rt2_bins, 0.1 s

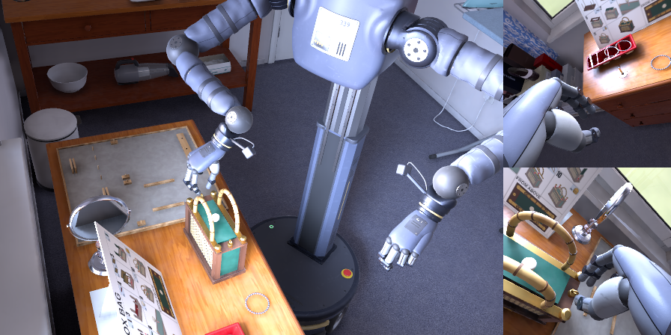R 501 -118 180, 0 0 -100, 90 -43 0, 20, tips 15 29 125, 24 64 126, 6 65 125, -10 40 66, -21 39 59. L 461 420 272, 0 0 -100, -98 17 0, 21, tips 15 -29 125, 24 -65 125, 6 -65 125, -10 -40 66, -21 -39 59. Base. Camera 1312 550 1202, -63 -40 -67, -60 79 9

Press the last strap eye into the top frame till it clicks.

0 128 128 128 128 128 128 202 128 128 128 128 128 128 128 128 128 128 128 128 128 128 128 128 128 128 128 128 128 199 128 128 128 128 128 128 128 128 128 128 128 128 128 128 128 128 128 128
